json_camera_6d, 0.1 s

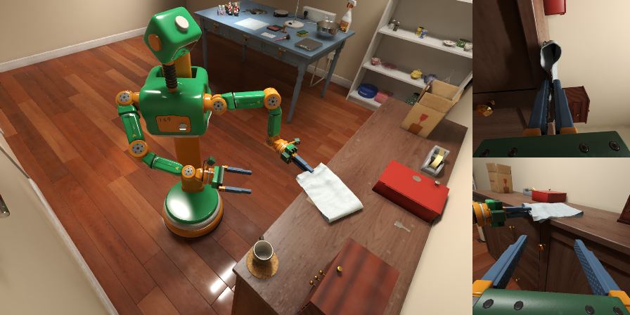R 46 93 915, 99 15 7, -6 72 -69, 80. L 307 57 991, 60 62 -51, 6 -67 -74, 7. Camera 1554, 5 -69 -72
{"right": {"position": [0.046, 0.093, 0.915], "rotation": [0.154, -0.674, -0.722, -0.056, 0.724, -0.688], "gripper": 0.080}, "left": {"position": [0.307, 0.057, 0.991], "rotation": [0.800, -0.414, 0.434, 0.055, -0.670, -0.740], "gripper": 0.007}}

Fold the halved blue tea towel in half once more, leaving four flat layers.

{"right": {"position": [0.046, 0.093, 0.914], "rotation": [0.155, -0.674, -0.722, -0.056, 0.724, -0.688], "gripper": 0.080}, "left": {"position": [0.309, 0.050, 0.978], "rotation": [0.800, -0.408, 0.441, 0.078, -0.658, -0.749], "gripper": 0.004}}
